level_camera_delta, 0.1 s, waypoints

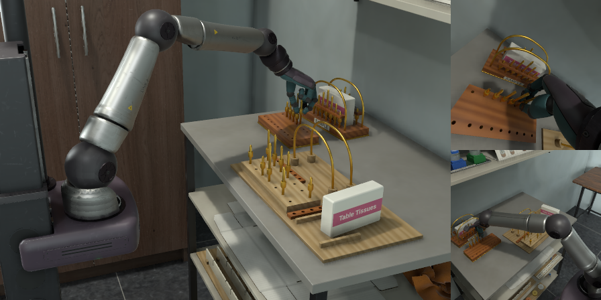R 218 587 1619, 2 100 -2, 99 -2 16, 3, tips 15 39 125, 24 54 125, 6 59 125, -10 43 56, -22 42 51. Base. Camera 668, 0 41 91, 100 0 0

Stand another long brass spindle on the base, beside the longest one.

R500504500498500499497t499511497i499498499m500491496r500500500l501499500 B500500500
